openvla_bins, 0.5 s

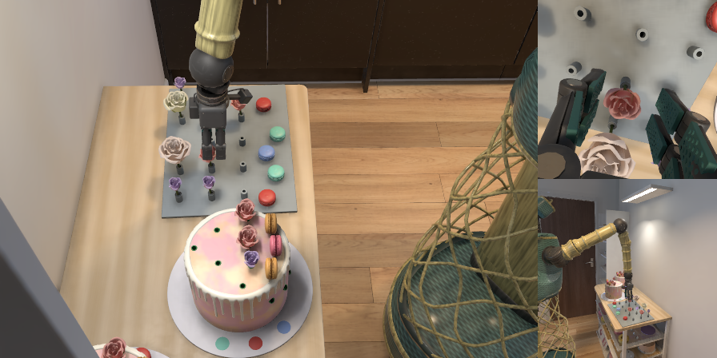R -124 -83 1375, -5 60 80, 7 80 -60, 55. Camera 1169, 0 -60 -80

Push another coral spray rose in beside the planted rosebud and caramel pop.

126 142 148 128 128 129 125
